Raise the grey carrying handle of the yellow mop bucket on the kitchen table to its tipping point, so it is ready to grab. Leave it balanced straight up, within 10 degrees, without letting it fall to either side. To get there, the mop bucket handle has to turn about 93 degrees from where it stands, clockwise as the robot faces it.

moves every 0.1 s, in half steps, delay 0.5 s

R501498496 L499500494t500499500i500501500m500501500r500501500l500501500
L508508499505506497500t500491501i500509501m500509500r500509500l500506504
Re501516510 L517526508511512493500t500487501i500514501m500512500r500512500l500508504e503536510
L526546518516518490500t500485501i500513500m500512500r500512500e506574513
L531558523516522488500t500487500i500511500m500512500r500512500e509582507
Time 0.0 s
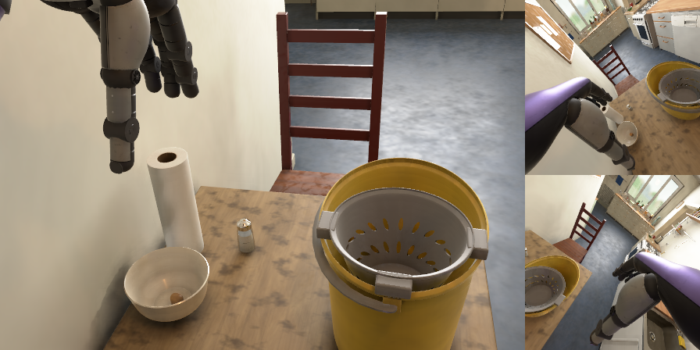C532 R602563396500600500524500597168t526482716i537682718m507683719r478684713l451681680e705513320 L457574407500600500477500403168t526519716i537318718m507317719r478316713l451319680e390577298

L537560523518524486500t500487500i500512500m500512500r500512500l500501501e512586500
L539560524518524484500t500487500i500512500m500512500r500512500l500501501
L541562524520524485500t500488500i500512500m500512500r500512500l500504502
L541564526521524483500t500495500i500505500m500511500r500511500l501508504
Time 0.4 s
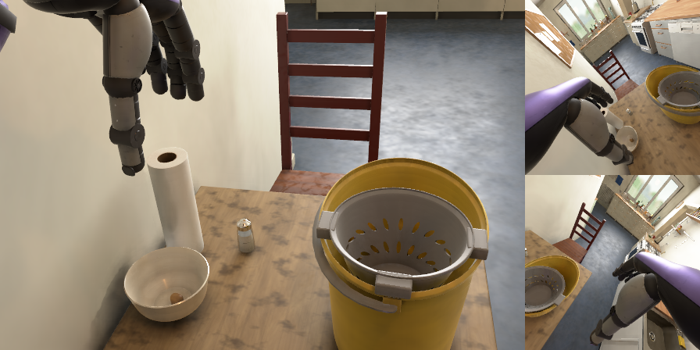C532 R602563396500600500524500597168t526482716i537682718m507683719r478684713l451681680e706513320 L459577409504600506472507404152t527507717i537330720m507327719r478326713l451326683e391586301

L541564528521526483500t500497500i500505500m500505500r500505500l501509504
L541562528521526483500t499500500i500501500m500499500r500503500l501509504
L543562528521524483500t500492500i500505500m500501500l500512503
L541564528521522483500t500499500i500501500m500501500l500504501
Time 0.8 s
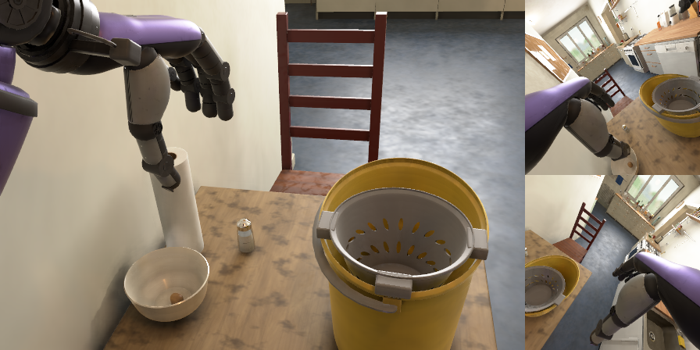C532 R602563396500600500524500597168t526481716i537682718m507683719r478684713l451681680e705513320 L468590415516597519457524413120t527490718i537346719m507343719r478342713l451328685e396612303

L541564528521522483500t500492500i500505500m500504500l499504500
L543562528521524483500t500502500i500499500m500502500l500505500
L543562528521524483500l498497498
L543564528521522483500t500504500l498493497
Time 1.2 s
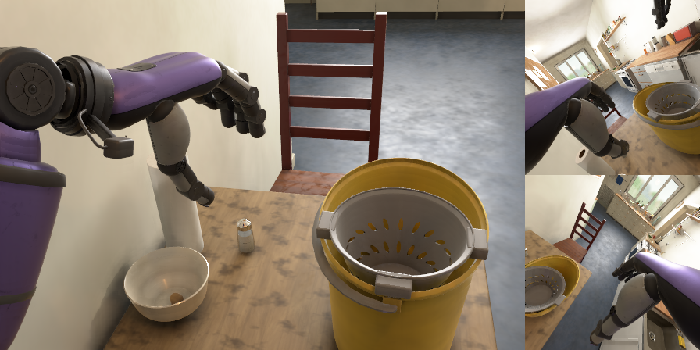C532 R602563396500600500524500597168t526482716i537682718m507683719r478684713l451681680e706513320 L477603423532590529446543428110t526486718i537351719m507349719r478350713l452340690e406638303

L543564528521522483500l498490497
L542564530520522485500l498493497
L540558530518522486500l498493497
L535550523514518488500l498493497
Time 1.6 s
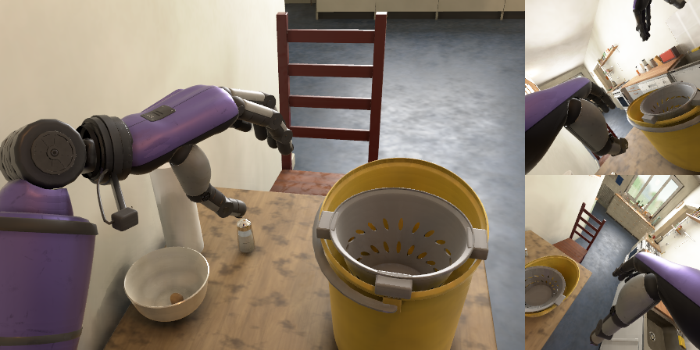C532 R602563396500600500524500597168t526482716i537682718m507683719r478684713l451681680e706513320 L489618431550578536440562450103t526482718i537353719m507352719r478351713l454358695e423662303

L528536518509512491500
L519522511505506497500
L510510503502502500500
L504504499500500502500
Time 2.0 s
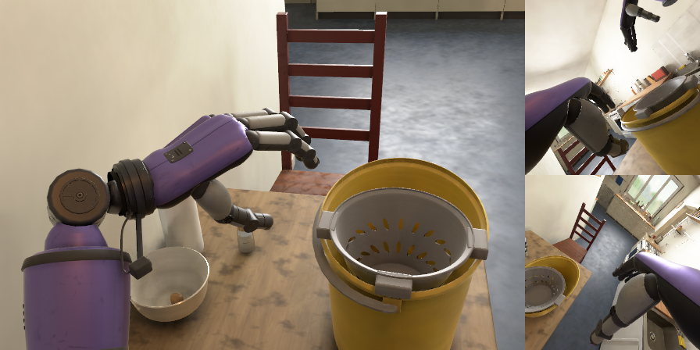C532 R602563396500600500524500597168t526482716i537682718m507683719r478684713l451681680e706513320 L498629437564566538441575470105t526484718i537352719m507352719r478351713l453354694e436672306

hold
hold
hold
hold
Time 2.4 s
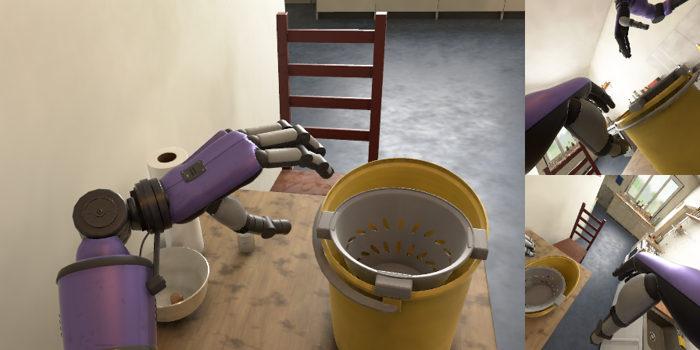C532 R602563396500600500524500597168t526482716i537682718m507683719r478684713l451681680e706513320 L504636440572559536444581481105t526484718i537352719m507352719r478351713l453354694e447677311

hold
L497496495
hold
L499496496
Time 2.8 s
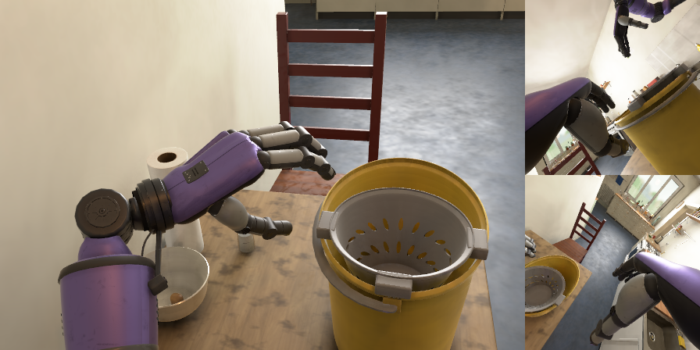C532 R602563396500600500524500597168t526482716i537682718m507683719r478684713l451681680e706513320 L504637440572560536443580481105t526484718i537352719m507352719r478351713l453354694e447677311

hold
hold
L518502501
L536506503
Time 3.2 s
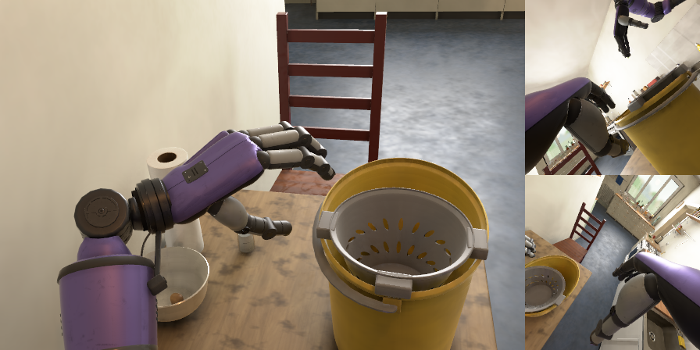C532 R602563396500600500524500597168t526482716i537682718m507683719r478684713l451681680e705513320 L504636440572560536443580481105t526484718i537352719m507352719r478351713l453354694e446677310

L546508502
L542506504
L542502502502500498500
L540496502
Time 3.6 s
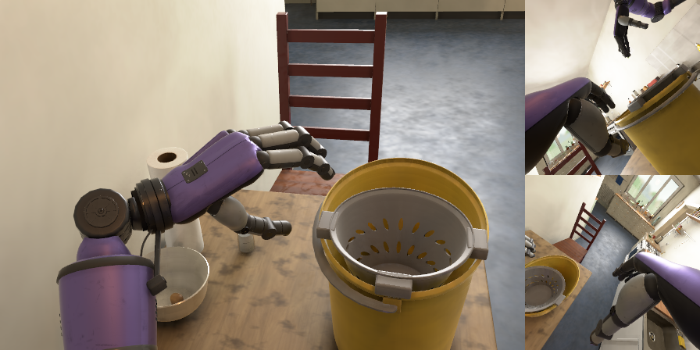C532 R602563396500600500524500597168t526482716i537682718m507683719r478684713l451681680e706513320 L505637440572560536443580481105t526484718i537352719m507352719r478351713l453354694e447678310

L530488500
L518480499
L504468499
L496460497
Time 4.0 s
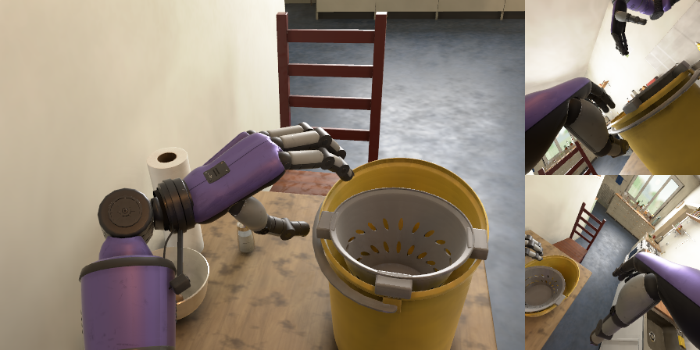C532 R602563396500600500524500597168t526482716i537682718m507683719r478684713l451681680e706513320 L514638441572560536443580481105t526484718i537352719m507352719r478351713l453354694e451680311

L497452495504502503500
L501450494503506505500
L505444495505506505500
L509444493505506505500
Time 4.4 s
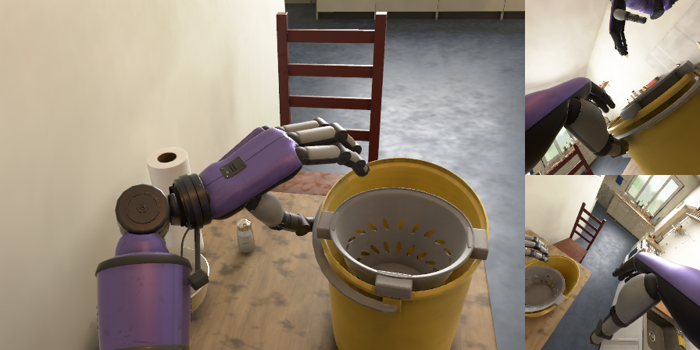C532 R602563396500600500524500597168t526482716i537682718m507683719r478684713l451681680e706513320 L519635442572560536443580481106t526485718i537352719m507352719r478351713l453354694e452680313

L518442488505506505500
L526442485505506507500t500499500
L537442483507506507500
L545444480507508507500
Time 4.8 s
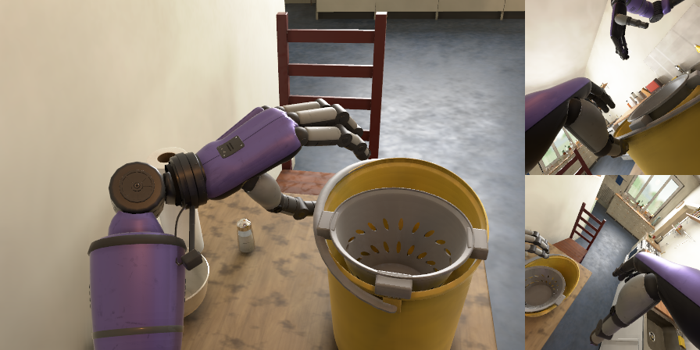C532 R602563396500600500524500597168t526482716i537682718m507683719r478684713l451681680e706513320 L519626441571561535441579484106t526485718i537352719m507352719r478351713l453354694e449676317

L552446477507508505500
L554446477509508505500
L556452475509508505500
L558458476507508505500
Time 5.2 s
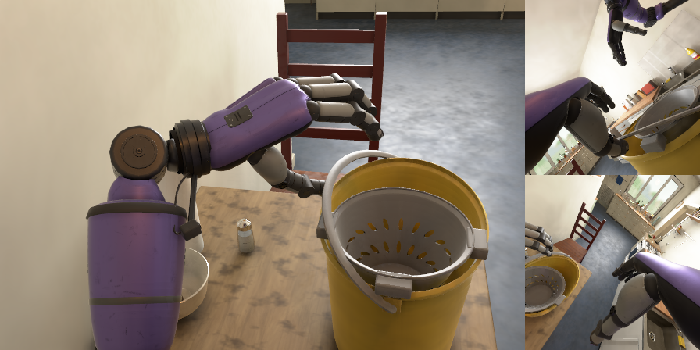C532 R602563396500600500524500597168t526482716i537682718m507683719r478684713l451681680e705513320 L523615440570564534436576490106t526485718i537352719m507352719r478351713l453354694e447669324

L556466475508508503500
L552474477508506501500
L547482480506506501500
L541486483504506501500
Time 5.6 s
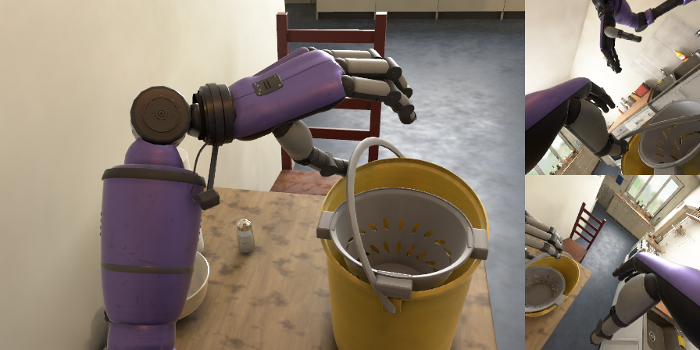C532 R602563396500600500524500597168t526482716i537682718m507683719r478684713l451681680e705513320 L535604435567567532430571498106t526485718i537352719m507352719r478351713l453354694e446662332

L532490486504504499500
L524494487504502499500
L514496490502502498500
L509496495
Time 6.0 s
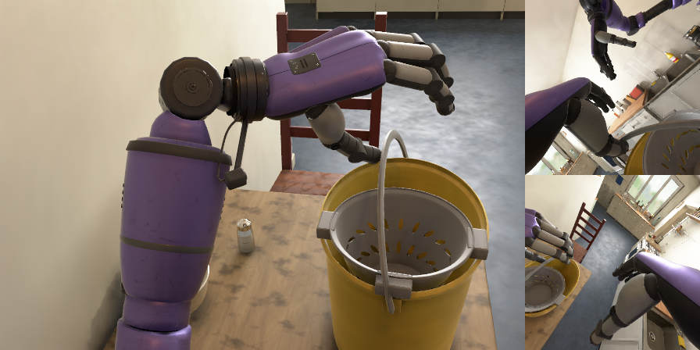C532 R602563396500600500524500597168t526482716i537682718m507683719r478684713l451681680e705513320 L546598431565569532426567504106t526484718i537352719m507352719r478351713l453354694e448658339

L505498497
hold
hold
hold
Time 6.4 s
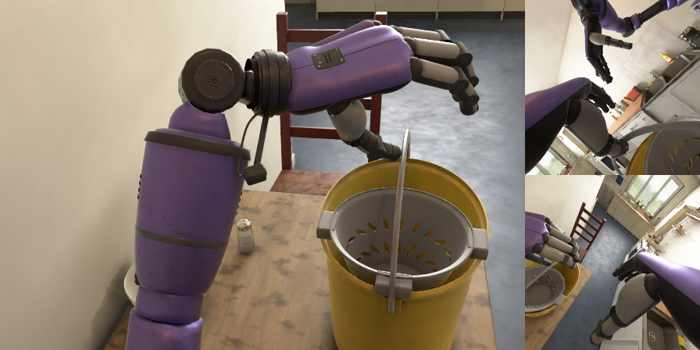C532 R602563396500600500524500597168t526482716i537682718m507683719r478684713l451681680e705513320 L553597428564570532425566508106t526484718i537352719m507352719r478351713l453354694e450656342

L488496498
L474492500
L452480497
L434468493
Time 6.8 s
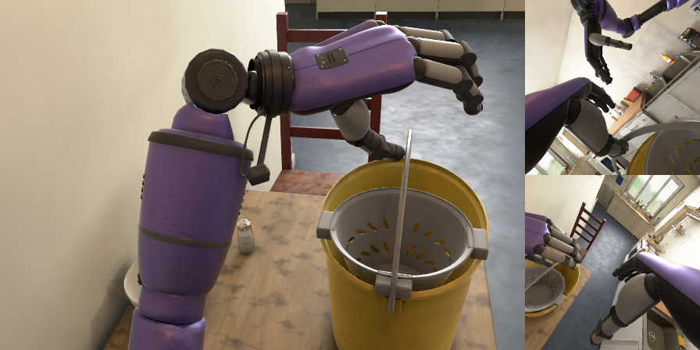C532 R602563396500600500524500597168t526482716i537682718m507683719r478684713l451681680e706513320 L553597428565569531426566508105t526484718i537352719m507352719r478351713l453354694e451657342

L421454485
L414444478
L421442475
L435450477
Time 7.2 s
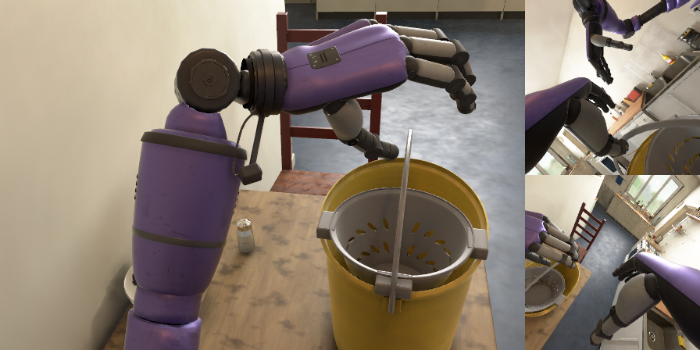C532 R602563396500600500524500597168t526482716i537682718m507683719r478684713l451681680e706513320 L550596428565569532426567508105t526484718i537352719m507352719r478351713l453354694e450656341

L458466482
L477480489
L493492493
hold
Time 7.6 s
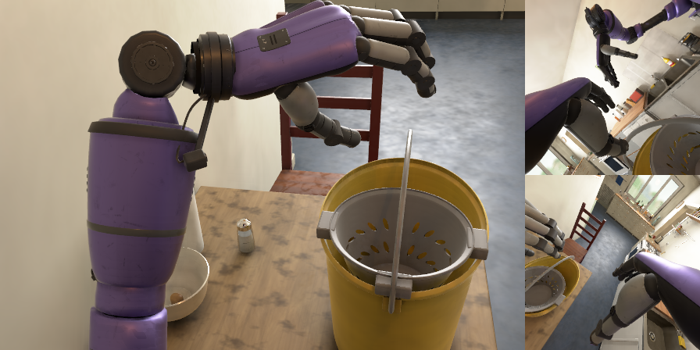C532 R602563396500600500524500597168t526482716i537682718m507683719r478684713l451681680e706513320 L531585425566568532427567509105t526484718i537352719m507352719r478351713l453354694e441650340

hold
hold
hold
hold
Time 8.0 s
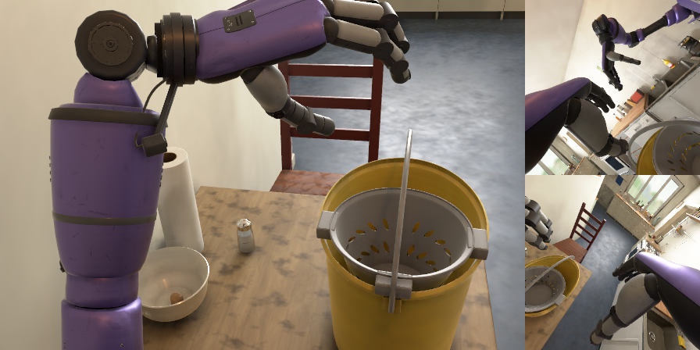C532 R602563396500600500524500597168t526482716i537682718m507683719r478684713l451681680e706513320 L525580423565569532426567508105t526484718i537352719m507352719r478351713l453354694e437646340

hold
hold
hold
hold
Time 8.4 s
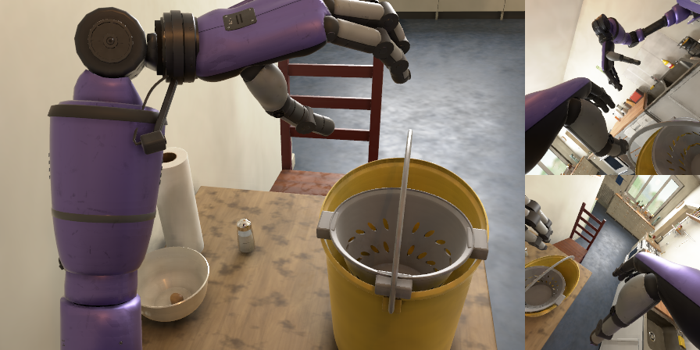C532 R602563396500600500524500597168t526482716i537682718m507683719r478684713l451681680e706513320 L525580423565569531426566508105t526484718i537352719m507352719r478351713l453354694e437646340

hold
hold
hold
hold
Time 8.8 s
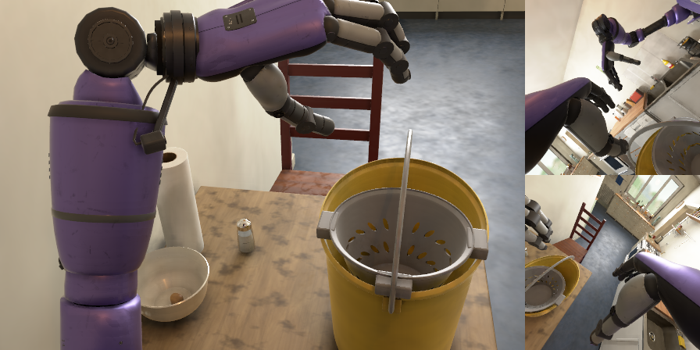C532 R602563396500600500524500597168t526482716i537682718m507683719r478684713l451681680e706513320 L525580423565569531426566508105t526484718i537352719m507352719r478351713l453354694e437646340

hold
hold
hold
hold
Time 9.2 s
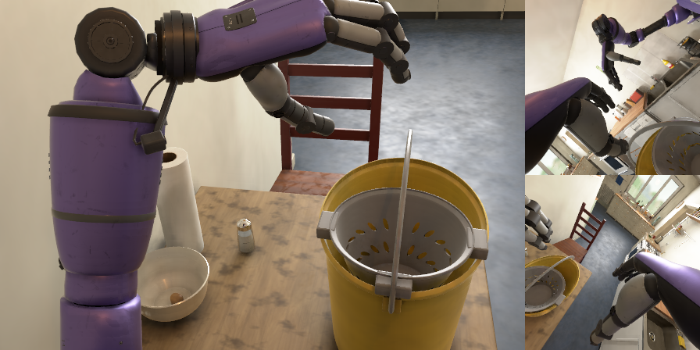C532 R602563396500600500524500597168t526482716i537682718m507683719r478684713l451681680e706513320 L525580423565569531426566508105t526484718i537352719m507352719r478351713l453354694e437646340

hold
hold
hold
hold
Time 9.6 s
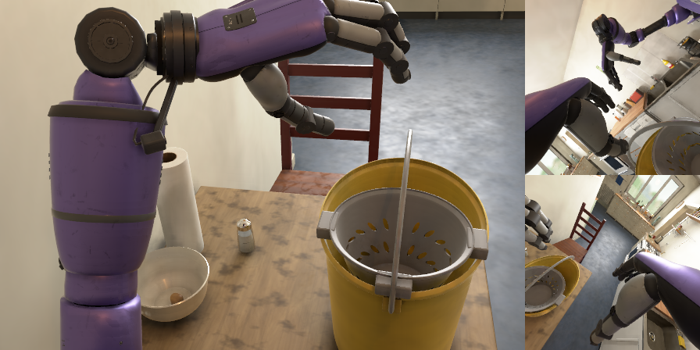C532 R602563396500600500524500597168t526482716i537682718m507683719r478684713l451681680e706513320 L525580423565569531426566508105t526484718i537352719m507352719r478351713l453354694e437646340

done
